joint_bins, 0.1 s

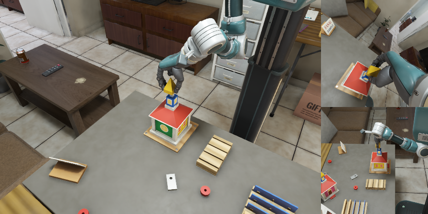R joints -5 -11 -23 123 -55 -115 71, 364 -114 963, 0 1 -100, 24 -97 -1, 28, tips 15 24 124, 23 67 126, 6 67 125, -10 42 56, -22 42 51. Torso joints 840. Base. Camera 782 314 1425, -48 -55 -68, -75 67 -1

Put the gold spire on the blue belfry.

126 130 127 129 129 128 130 34 128 128 128 128 128 128 128 128 128 128 128 128 128 128 128 127 128 128 128
